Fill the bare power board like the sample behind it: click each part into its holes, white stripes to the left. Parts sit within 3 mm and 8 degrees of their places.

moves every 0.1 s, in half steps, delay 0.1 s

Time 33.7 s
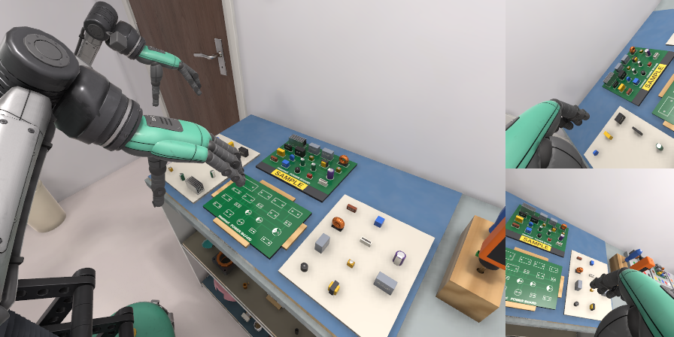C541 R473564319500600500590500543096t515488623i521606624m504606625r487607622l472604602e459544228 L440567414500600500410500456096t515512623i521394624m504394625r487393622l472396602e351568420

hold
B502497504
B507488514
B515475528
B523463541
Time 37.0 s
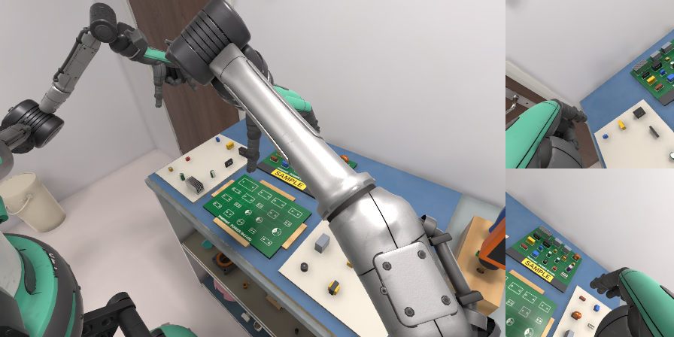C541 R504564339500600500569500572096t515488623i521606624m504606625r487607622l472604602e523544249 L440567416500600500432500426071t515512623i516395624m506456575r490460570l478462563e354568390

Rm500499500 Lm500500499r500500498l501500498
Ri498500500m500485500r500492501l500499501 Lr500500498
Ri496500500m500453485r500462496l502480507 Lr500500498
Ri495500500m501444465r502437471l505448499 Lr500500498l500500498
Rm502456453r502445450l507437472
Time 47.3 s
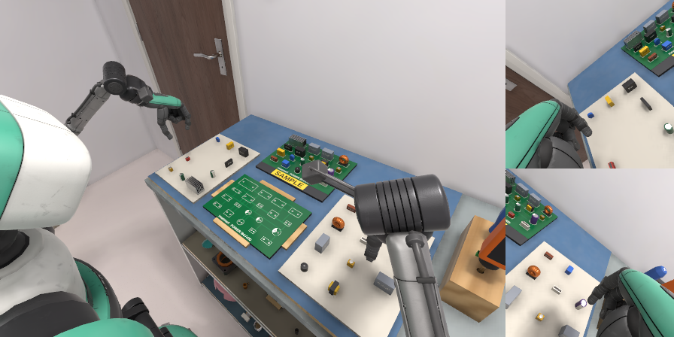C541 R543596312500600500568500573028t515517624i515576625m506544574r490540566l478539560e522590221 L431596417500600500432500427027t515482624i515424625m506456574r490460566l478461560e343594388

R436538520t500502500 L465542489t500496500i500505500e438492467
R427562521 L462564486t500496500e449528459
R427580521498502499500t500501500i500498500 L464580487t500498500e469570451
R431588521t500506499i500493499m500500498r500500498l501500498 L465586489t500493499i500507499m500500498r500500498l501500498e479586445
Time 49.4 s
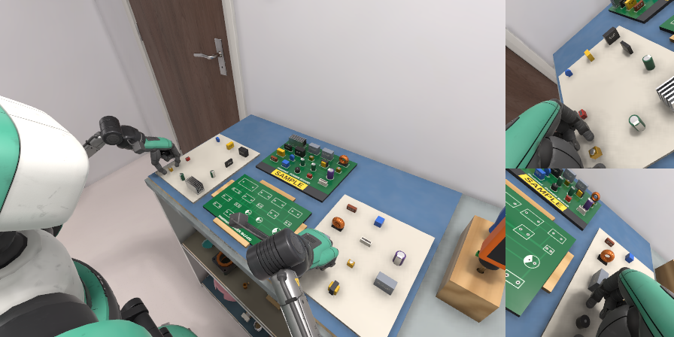C541 R516628320501600500569499573023t515521624i515573626m506543574r490540566l479539560e519602222 L416628413499600502433501426018t515477624i515429625m506457574r490460566l479461560e328615365

R500512500 Li499501500
hold
R498508499t500505500i500495500 L500506500t500496501i500505500
R498502499 L498502499
R497500501i500494500 L498498499t500496500i500506500
R496500500t500504500i500493499 Lt500494500i500507500
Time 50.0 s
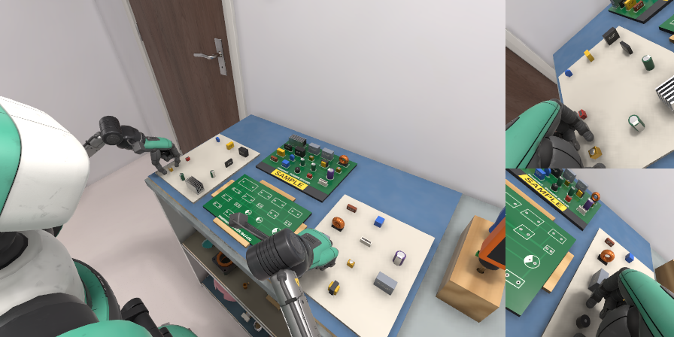C541 R516628320501600500569499573019t515524624i515572626m506543574r490540566l479539560e519602222 L416628413499600501433500426016t515475625i515432626m506457574r490460566l479461560e328615366

R496500498t500503500i500492499 Lt500493500i500506500
Rt500503500i500493499 Lt500495500i500507500
Rt500503500i500495500 Lt500495500i501507500
Rt499503500i500496500 Lt500494500i501507500
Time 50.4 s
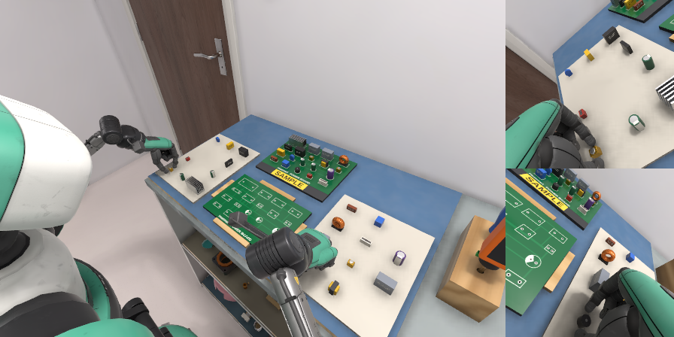C541 R516628320501600499569500573011t515528624i515564625m506543574r490540566l479539560e519602222 L416628413499600501433500426006t515468625i515439626m506457574r490460566l479461560e328615366

Rt500504500i501496500 Li501508499
Rt500504500i501495500 Lt500494500i501509499
Rt500504500i500495500 Lt500497499i501505499
Rt500504500i500495500 Lt501492497i502508497m500500499r500500499l500500499
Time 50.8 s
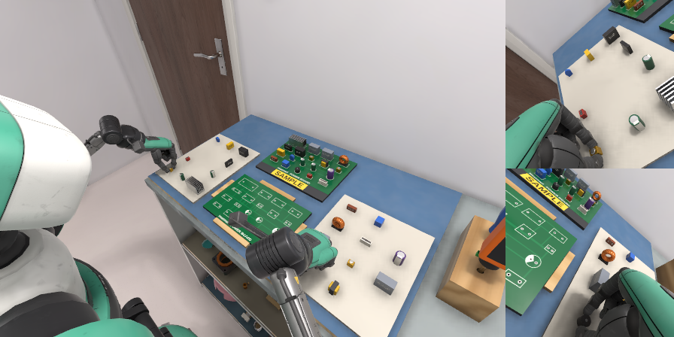C541 R516628320500600499569500573006t515532624i516561626m506543574r490540566l479539560e519602222 L416628413499600501433500426000t515465625i516443627m506457574r490460566l479461560e328615366

Rt500503499i500496499 Lt501488495i502512495m500500497r500500497l500500497
Rt501508498i502492497m500500498r500500498l500500498 Lt502486495i502513495l501500497
Rt501513496i502488495m500500497r500500497l501500497 Lt502484494i502513494m500500497r500500497
R500496500 L499496497t501485495m500500497r500500497l501499498
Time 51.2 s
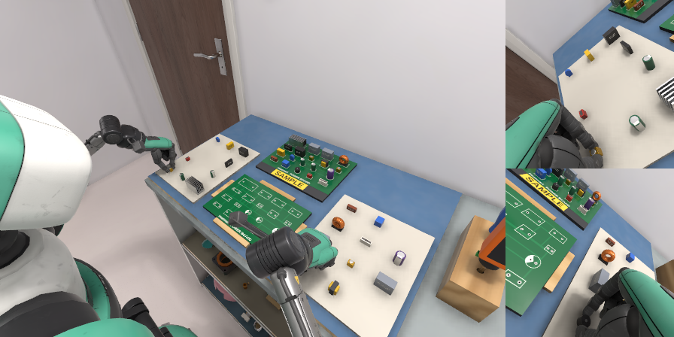C541 R516628320500600499569500573004t515532624i516559625m506544573r490540565l478539559e519602222 L416628413499600501433500426000t515465625i516445626m506457571r490460563l479461557e329615366

R500488500t501514496i502488496m500500497r500500497l501501497 L498488499m500500497l501500498
R500478500t501510497i501492497m500500497r500500497 L500478500t501490497i502510496m500500497r500500497l500500498
R500466500t501506498i501495499m500500497l500500498 L500466500t501494499i501507498m500500497r500500497l500500498
R500462500m500500497r500500497l500500498 L500462500t501493498m500500497r500499498
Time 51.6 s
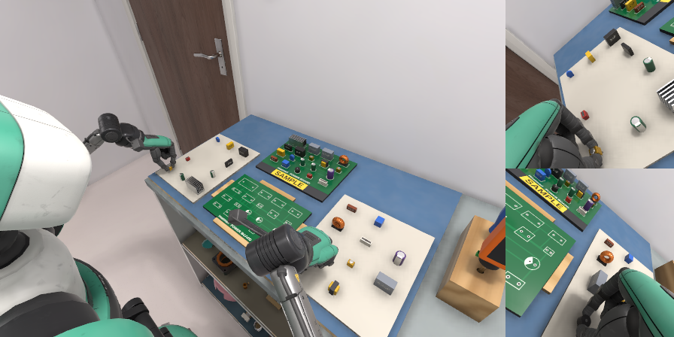C541 R516625320500600499569500573003t515533624i516559625m506544569r490540561l479540555e519602224 L416625413499600501433500426000t515464624i516444626m506456568r490460560l479461555e329613368

R500466500m500500497r500501498 L500466500m500499498l500499499
R500478500l500501499 L500478500r500498499
R500490500
L500496500
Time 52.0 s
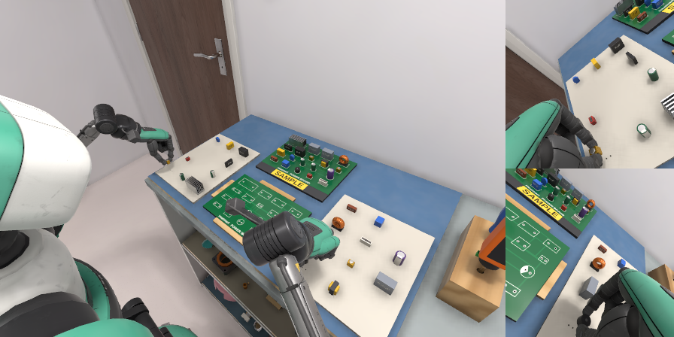C541 R516619320501600499569500573004t515533624i516559626m506544566r490541559l478540554e520602226 L416619413499600501433500426000t515464624i516443626m506455565r490459558l479460553e330611370

hold
hold
R484500514
R463498533
R435498559
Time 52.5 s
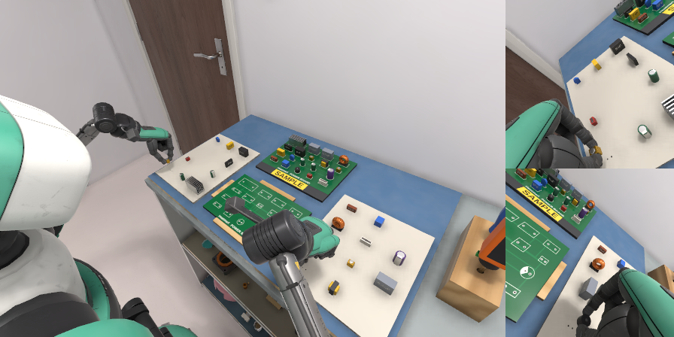C541 R513619322500600499569500573004t515533624i516559626m506544566r490541559l478541554e521605232 L416618413499600501433500426000t515464624i516443626m506455565r490458558l479460553e330611370

R413498580501502498500e502536640
R398496592502502496500e504502652
R395498593503502495500t501507498i501492497r500501499e505464646
R397504589504502493500t501508498i501491497m500501498r500501498l500501499e500442634
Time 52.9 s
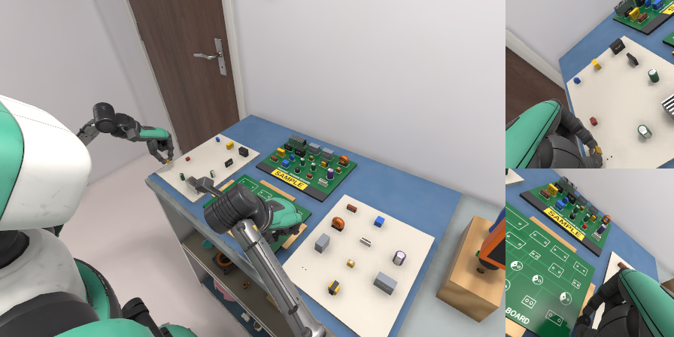C541 R496619339502600500570499572004t515533624i516559626m506544566r490541559l478541554e522606261 L416619413499600501433500426000t515464624i516443626m506455565r490458558l479460553e330611371

R406514580505502494500t501510498i501490497l500501498e490438618
R434526556t501511497i501489496m500501498r500501498e487464576
R465534529t501513497i502488496m500500498e487496534
R488522510502500501500t501513496i502487495l500500499
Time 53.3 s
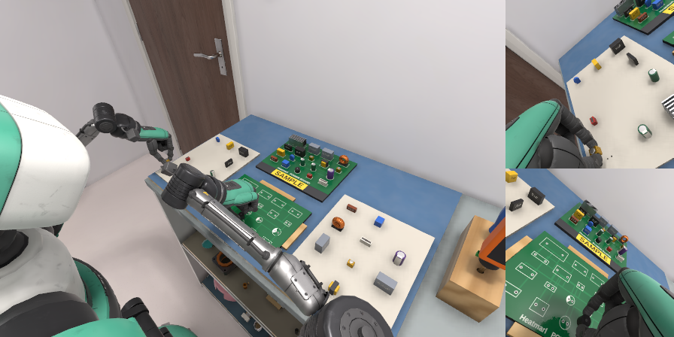C541 R480623353506600502570494571004t515533624i516559625m506545564r490542557l478542552e519598279 L416619413499600501433500426000t515464624i516443626m506455565r490458558l479460553e330611370

R497508501t501509497i501491497r499501499
Rt501506498i501494498
Rm500500501r500500501l501500501 Lt502493498m500500501r499500501
Rm500500502
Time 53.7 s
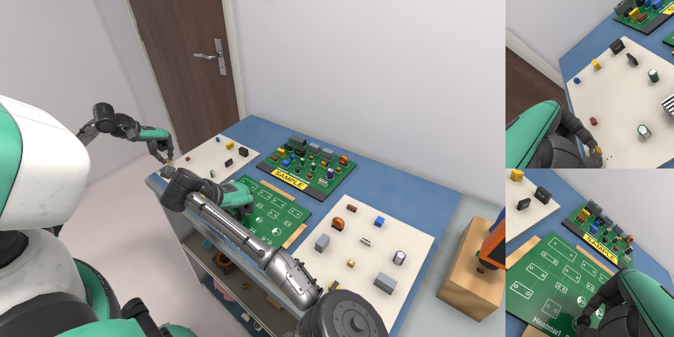C541 R479625354506600503570494571004t515532624i516559625m507545563r490543556l478542551e519599279 L416619413499600501433500426000t515464624i516443626m506455565r490458558l479460553e330611370

R503504499500502500500r500499502l501499502 L500500500
R505508498500504500500
R504510500500504500500
R503508499
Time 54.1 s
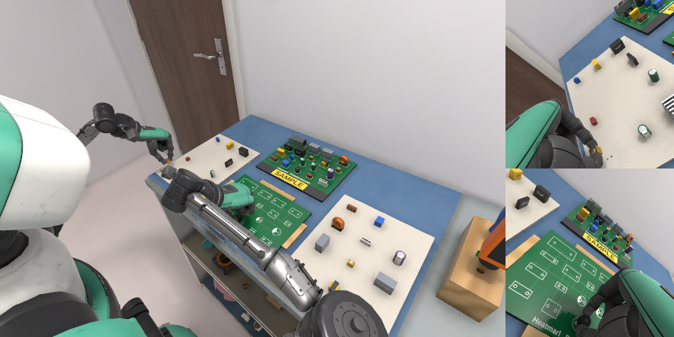C541 R480626354506600503572494570004t515533624i516559625m507545565r490542558l479541553e519599278 L416619413499600501433500426000t516464624i516443626m506455566r490458559l478459553e330611370

R500506500
R498506499
R498506499
R500508500
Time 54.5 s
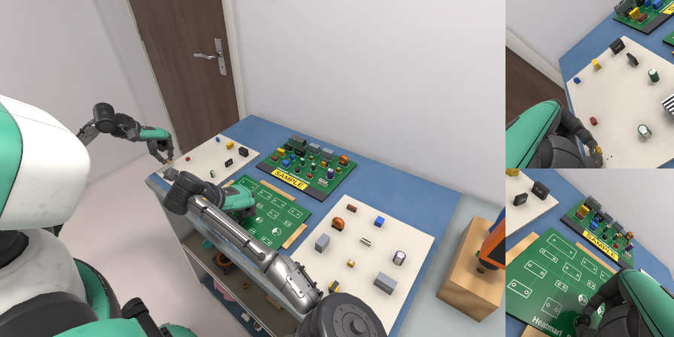C541 R480627354506600503572494569004t515533624i516559625m507545565r490542558l479541553e519600278 L416619413499600501433500426000t516464624i516443626m506455566r490458559l478459553e330611370

hold
hold
Rm500499501 Lt499495499i501507498
Rt500504499
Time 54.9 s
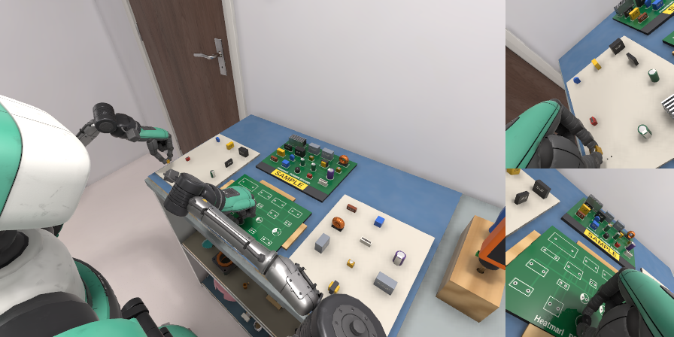C541 R480628354505600503572494569000t516535623i516556625m507545565r490542558l479541553e519600278 L416619413499600501433500426000t516461624i516446625m506455566r490458559l479459553e330611370

Rt500502500i500498500
Rt500501500i500499500m500501500 Lt501494498
R500498500499500502500t500499500i500501500m500501499
Rt500497500i500504500m500501500r500500501l500500501
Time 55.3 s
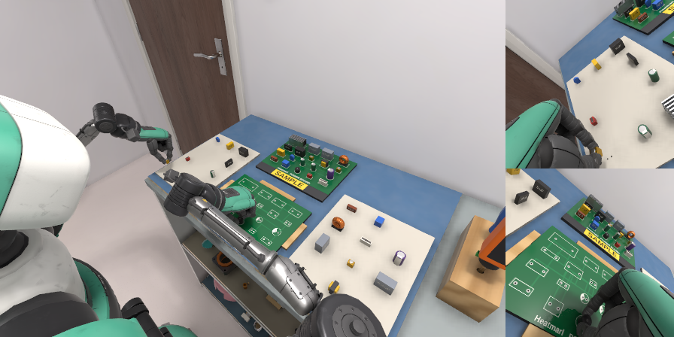C541 R480628354505600503572494569000t516535624i516556625m507544566r490542558l479541553e519600278 L416619413499600501433500426000t515462624i516447625m506455566r490458559l479459553e330611370

Rt500496500i500505500 Lt500495499i501506498
Rt500496500i499505500
R498496499t500497500i499504500m500500502r500499501l500499501
R498488499t500498500i499504500m500498504r500500502l500499503
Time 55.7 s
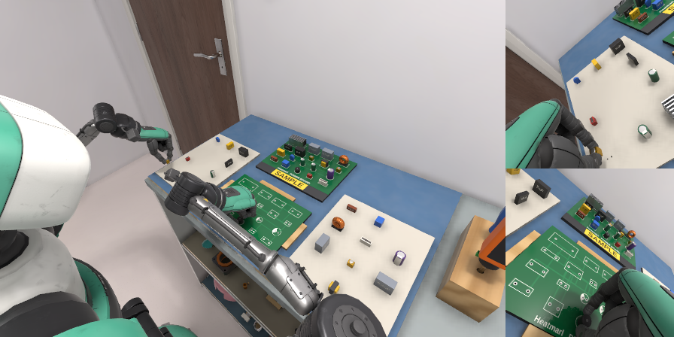C541 R480628354505600503572495569007t516531624i516561625m507545566r490542559l479541554e519600278 L416619413499600501433500426000t514463625i516446626m506455566r490458559l479459553e330611370

R498480499t500498500m500500504r500500502l501498503
R494480495r500500502l501499503e503484508
R489484490i500502501m500500502r500500502l500500502e505480507
R484492483t500499501m499500502r500500502l500500502e504480504
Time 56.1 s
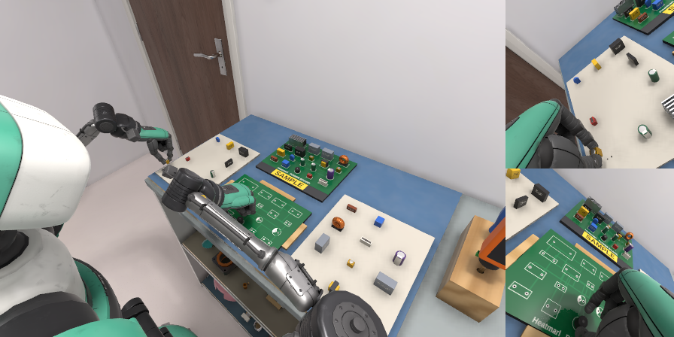C541 R479625353505600503572495569011t515529624i515565625m507545570r490542562l479539557e520598279 L416619413499600501433500426000t514464625i516445626m506455566r490458559l479459553e330611370

R483498480r500500502e501486503
R488500487m500500502r500500502e501492503
R496500496m500500502l500500501
Rr500499501
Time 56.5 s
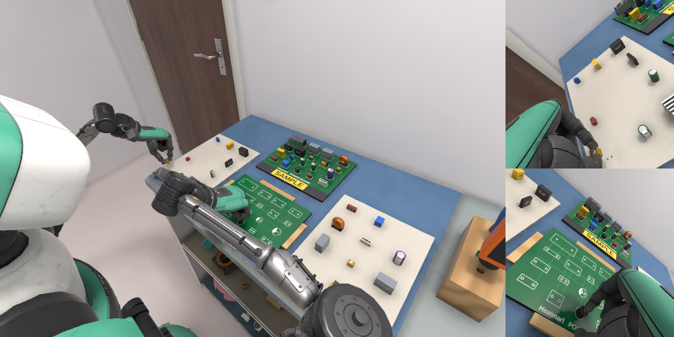C541 R476624350505600503572495569012t515528625i515566626m506544572r490542564l479539559e520596279 L416619413499600501433500426000t514465625i516445626m506455566r490458559l479459553e330611370

Rm500500502r500499501 Lt502491497
hold
R498502499r500499501
R501506498e503488499
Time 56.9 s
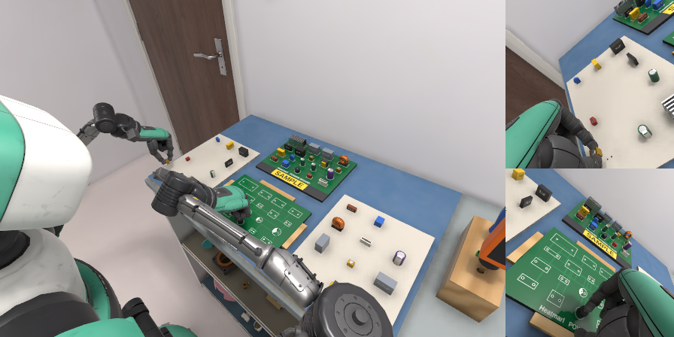C541 R476624350505600503572495569012t515528625i515566626m506544574r490541565l478539560e520596279 L416619413499600501433500426000t514465625i516445626m506455566r490458559l479459553e330611370

R501514498e507484495
R502520496e506488492
R501526494498500499500e504498491
R504532493
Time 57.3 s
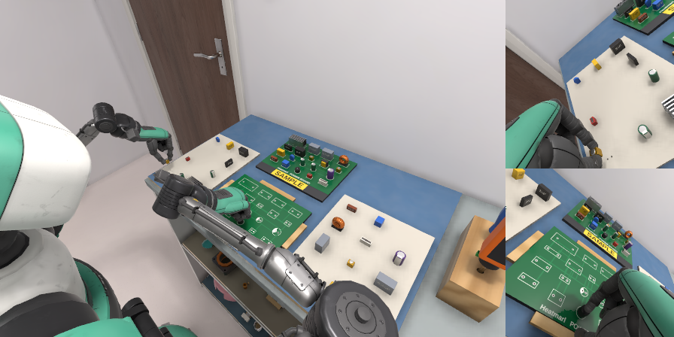C541 R476625351505600504572493569012t515528625i515567626m506544574r490540566l478539560e521593279 L416618413499600501433500426000t514465625i516445626m506455566r490458559l479459553e330611370

R505534489
R507534486i499499500
R504536493
R499532502
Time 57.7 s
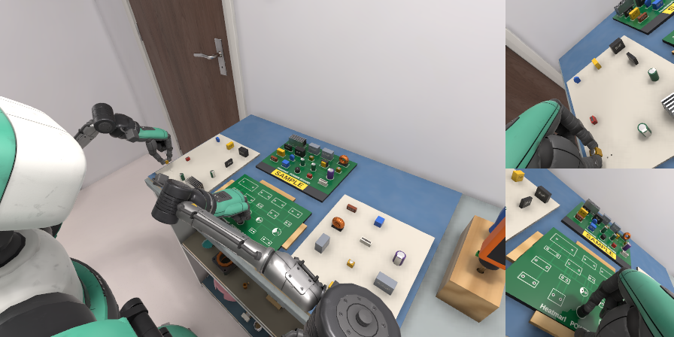C541 R476626350507600507571491569012t515528625i516566625m506544574r490540566l478539560e522593278 L415619413499600501433500426000t514465625i516445626m506455566r490458559l479459553e329611370

R499512502
R498494499i499500501e500484509
R501490498e503480504
Re502486501
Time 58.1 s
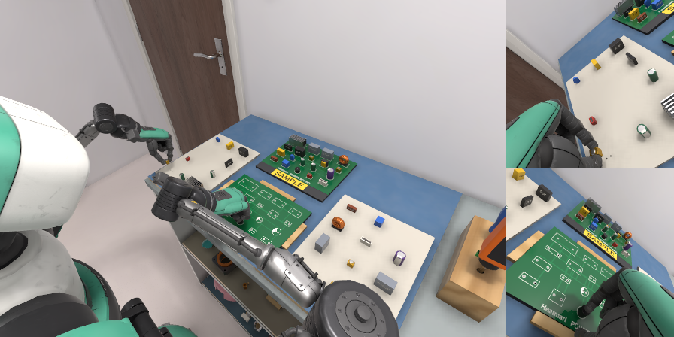C541 R476625351506600503572494569012t515528625i515566626m506544574r490540566l478539560e521591279 L416619413499600501433500426000t514465625i516445626m506455566r490458559l479459553e330611370

hold
Ri500500499
R502496501t500498500i500502500 L503500499
R504484500t500497500i500503500e505480498 L516500490t503491498
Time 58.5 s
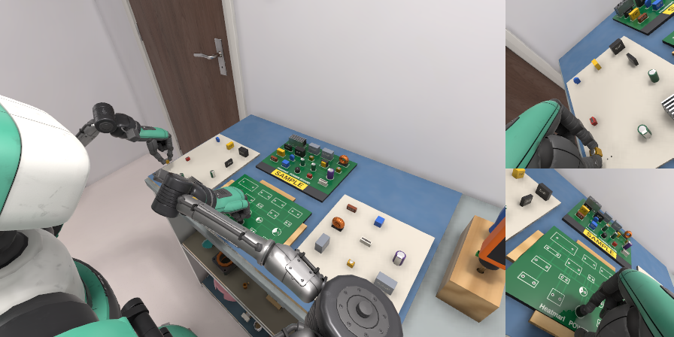C541 R476624350505600502572495569012t515528625i515565625m506544574r490540566l478539560e521590279 L416619413499600501433500426000t514465625i516445626m506455566r490458559l479459553e330611370

R515472496e512460490 L535500479
R544468488499500502500e522462462 L561500463
R573472483499498502500e528476431 L579500450e541462556
R595480480498498504500e529486411 L591500443t502489497i502510497m500500499r500500499e575496556
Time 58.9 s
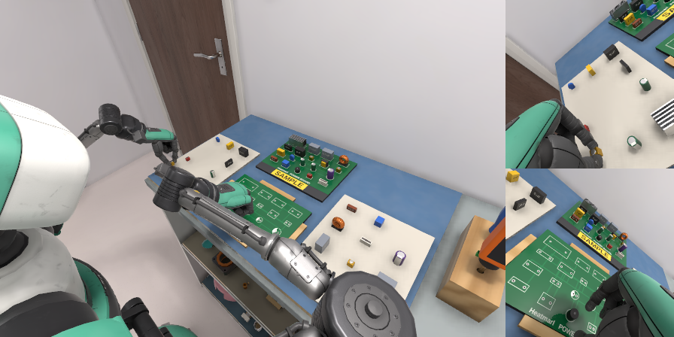C541 R482619349505600502572495569016t515525625i515568625m506544574r490540566l478539560e525584272 L425619408499600501433500426000t515465625i516445626m506455566r490458559l479459553e334604379

R603488478 L597500441t502488496i502511496m500500498r500499498l500499499e605532548
R607492478499498502500 L602498439498500499500t502487496i502513496e629546538
R614498474499498502500 L607498435t502486495i502514494m500500498r500499498l500499498
R620498475499498502500 L611496430500498500500t502487496i502513495m500500498
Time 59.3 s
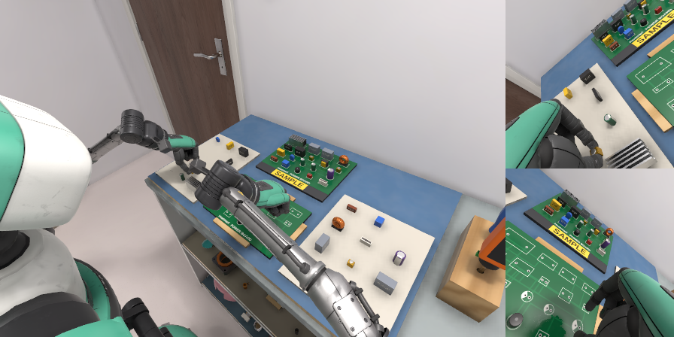C541 R503617345503600501571497570016t515525625i515568625m506544574r490540566l478539560e529582252 L445619396499600500433499425000t515464625i516445626m506455565r490457558l478459552e359612387

R623504474499498502500 L612500429t501491498i501509497
R623506474499498502500 L611500430503498499500t501492498i501508498m500500501l501500501
R621508473499498502500 L610502432501498498500r500500501
R618512474499498502500 L610506432501498498500t502490497i502510497
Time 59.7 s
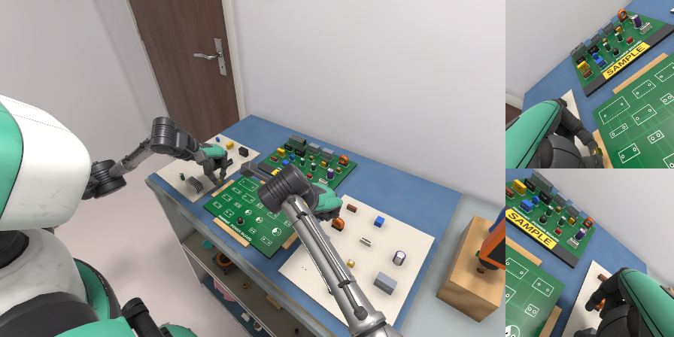C541 R529618339501600500570499572016t515525625i515568625m506544574r490540566l478539560e528582237 L469619381499600501435500424000t515465625i516444626m506455564r490457557l478458551e388615386

R615516477499498502500 L607512435501498498500t502489497i502512496e607492469
R595522480 L588518446501498498500t501488496i502513495m500500499r500500499e580492471
R561526486 L555526467t501486496i502514495l500500499
R528524494 L523526485t502485495i503515494m500500498r500500498
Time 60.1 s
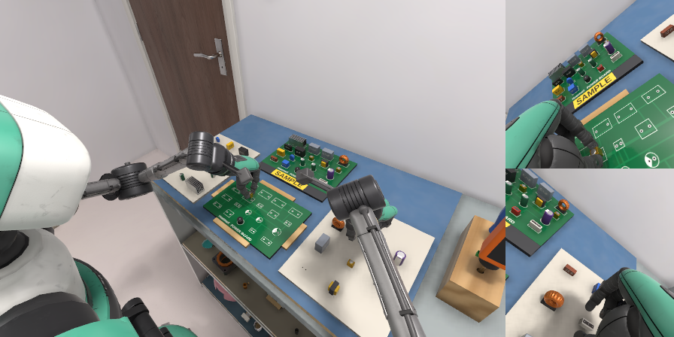C541 R550621334500600499569501572016t515525625i515568625m506544574r490540566l478539560e527582232 L489621369499600501436500423000t514465625i516445626m506455564r490457557l479458552e405614380

R507514499 L504516496t502486495i502513495
Lt502490497i501509497
Lt502492497i501508497m500500501r500500501l500500501
Lt502492498m500500502
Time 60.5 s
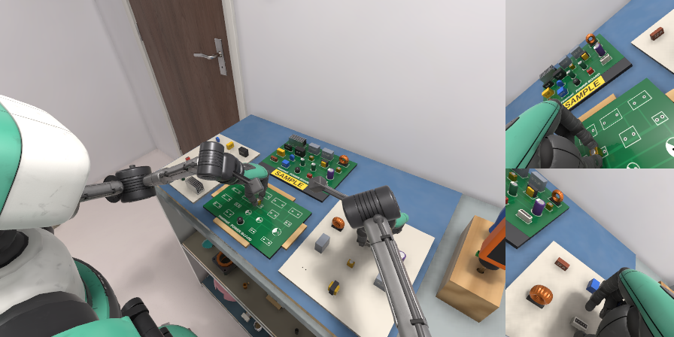C541 R552624334500600499569500572016t515525625i515568625m506544574r490540566l478539560e527583232 L490624368499600501436500423000t514465625i516445626m506455563r490457556l478458551e405615379

R500502500500498500500t500507500i500495500 L501502503498496499500r500500502l500501502
R501510498 L504504506496490498500t501491498m500501502l501501501
R502518496i500494500 L506506505496490498500
R501518498t500506500i501494500 L504508502498494499500
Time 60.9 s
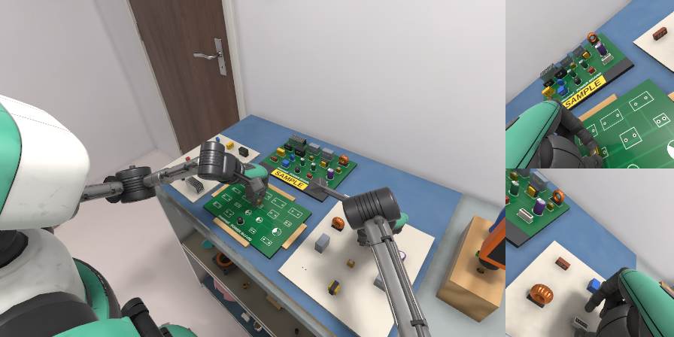C541 R552625333500600499568500573009t515531625i515564626m506544574r490540566l478539560e527583231 L491625369500600499439499421000t515465625i517445626m506456565r490457558l478459553e406616378

R500514500t500505500i501494500 L500508500
Rt500505500i501494500 L497506501
Rt500506500i501494500 L499506502
Rt500506500i501494500 L500508500
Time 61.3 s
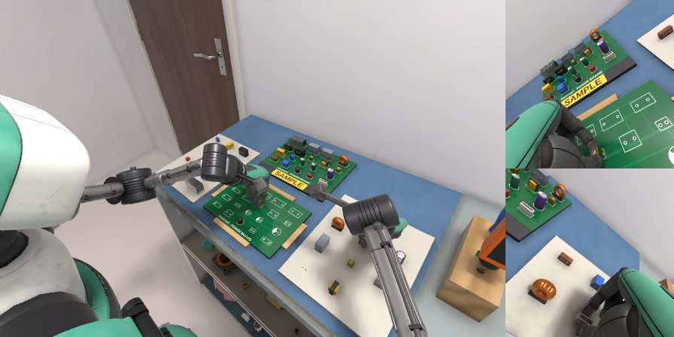C541 R553628333500600499568500573000t515536625i516558626m506544574r490540566l478539560e527584231 L491626369500600499440499420000t514465625i517445626m506456566r490457558l479459553e405616378

Rt500505498i500496498
Rt501509496i501491496m500499497r500501498l501501498 L500502500
Rt501514494i502487494m500500497r500500497 Lt502490497i501509497
Rt501513495m500500497l501501497
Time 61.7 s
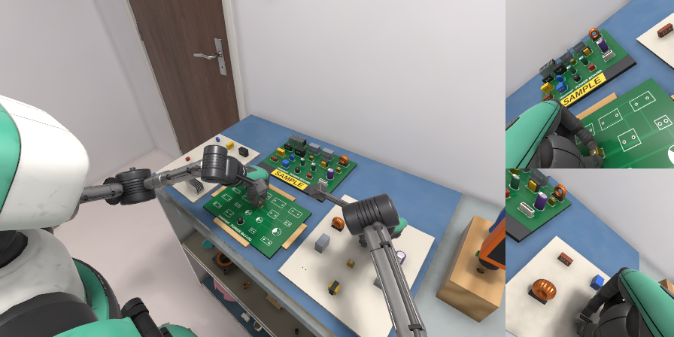C541 R552628333500600499568500573000t515537625i516557625m506544573r490540565l479539559e527584231 L491627369500600499440499420000t514465625i517445626m506456566r490457558l479459553e405616378

Rm500500497r500500497 L500502500t502489497i501510497m500499499
R500496500m500500497r500500497l500500498 Lt501494498i501505498
R500488500t502513496m500500497l500500498 L500500500t500499500i500501500m500501500
R499476502m500500497r500500497l500500498 Lt500501500i500499500m500501501
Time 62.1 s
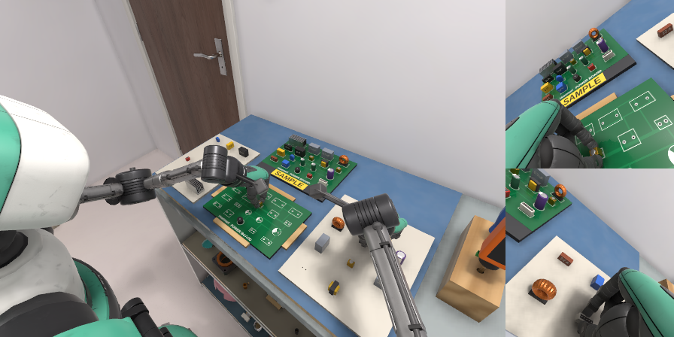C541 R552627333500600499568500573000t515537624i516556625m506544569r490540562l479540556e527584231 L491627369501600499440499420000t514465625i516445626m506455565r490457558l479459553e405616378

R499466502499500502500 L500498500t500502500i500498500
R498462499m500500497r500501497l500501498 Lt500502500i500498500
R500466500 Lt500503500i500497500
R498476499m500500497r500501498l500501498 L500492500t500505500i499493500m500500502r500500502l500500502
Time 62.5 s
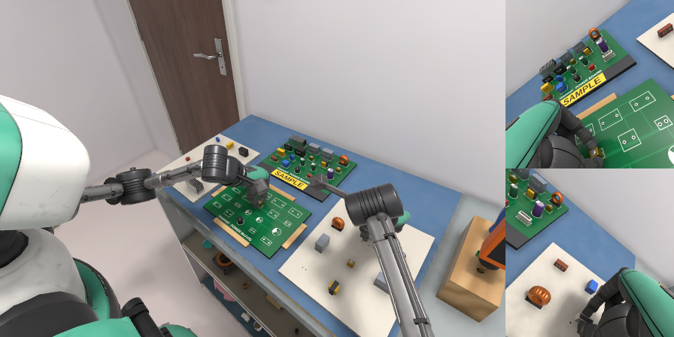C541 R552621334499600499568501573000t515537624i516556625m507544566r490541559l479540553e527582232 L491627369500600499440499420003t514468625i516443626m507456566r490457558l479459553e405616378

L500482500t501502499i499494499m500500505l500501504
L496476498t501500499i499496499r500503504
Rm500501498r500501499l500501499 L493480492m500500505r500502504l500500503
L489486486r500501502l500500502
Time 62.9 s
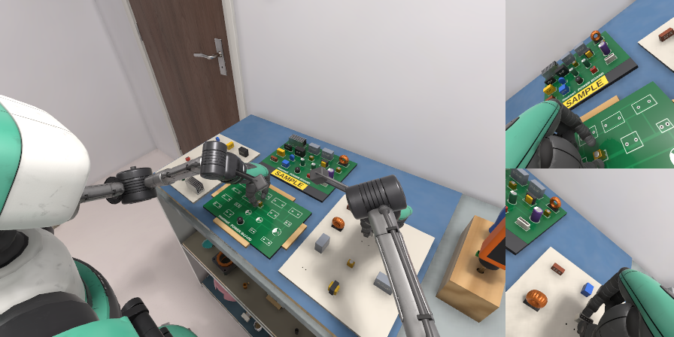C541 R552619334499600499568501573000t515537624i516556625m507544564r490541557l478541552e527582232 L491624369501600499440499420008t515470624i515437625m507456571r490459562l478460556e406615378

L487494482r500500502l500500502
Rr499501499 L487500482m500500502r500500502
L492504489
L497510496r500500502
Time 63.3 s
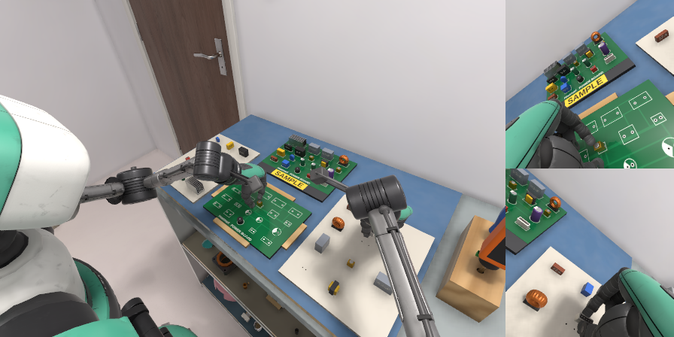C541 R552619334499600499568501573000t515537624i516556625m507545563r490542556l478542551e527582232 L489623365501600499440499420008t515470624i515437625m507457573r490460565l478460558e406616378

L497520501l501501501
L495528502
L492538503
R502500501 L490542502
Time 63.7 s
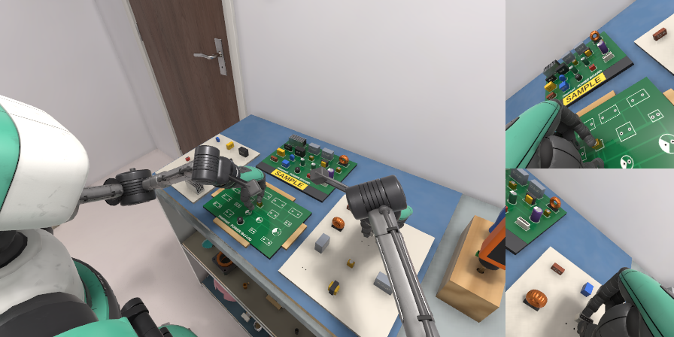C541 R552618333500600499568501573000t515537624i516556625m507545563r489543556l478542551e527582232 L488624365503600500440501420007t515470624i516438624m507457574r490460566l479461559e404617378

L492542503i499499502
L495530502496500509500i499498502
L499506497e512492504
L502492496i498497502
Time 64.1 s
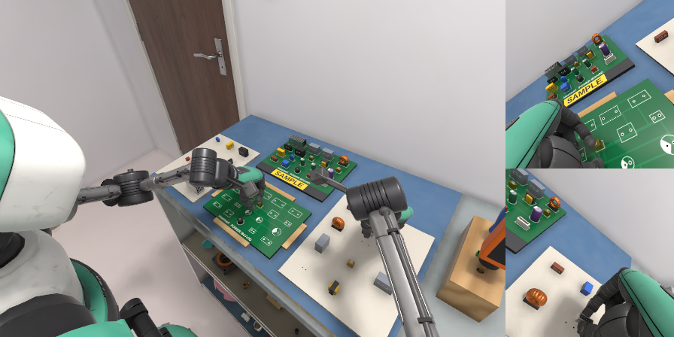C541 R552619333499600499568501573000t515537624i516556625m507545563r489543556l478542551e527582232 L488624365504600500440502420007t515470624i516439625m507457574r490460566l479461560e405617378

L501492498
L500494500i499498501
Li500501499
hold
